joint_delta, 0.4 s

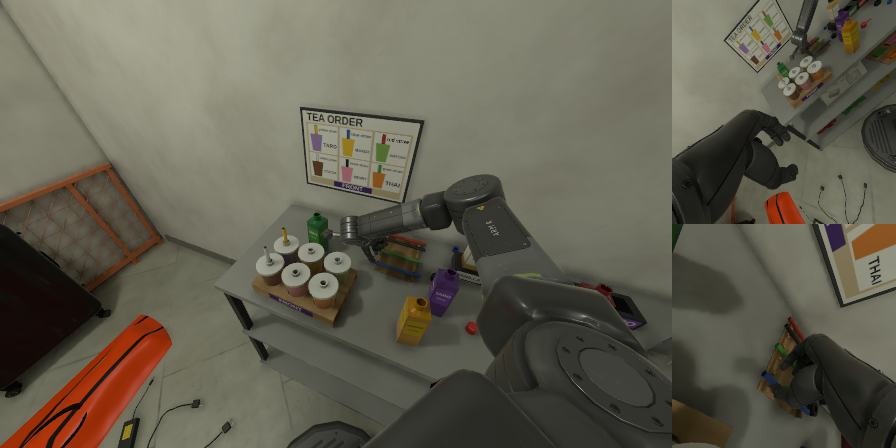R joints 84 49 -119 85 51 -81 99, 467 -435 54, -29 -22 -93, 59 -80 0, 12, tips 15 28 125, 15 66 125, 6 44 74, -10 40 66, -21 39 59. L joints 56 77 -24 114 112 -88 -21, 350 314 379, 0 0 -100, -50 87 -1, 37, tips 15 -20 124, 24 -73 125, 7 -73 125, -10 -40 66, -22 -39 60. Torso joints 362. Base. Head -30 40. Camera 68 -42 663, 66 -38 -65, -50 -87 0

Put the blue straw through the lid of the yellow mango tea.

R484493502486494511504500t500500500i500500500m500500500r500501499l500500500 L499500500500500501500499t500500500i500500500r500500500l500500500 B500500500
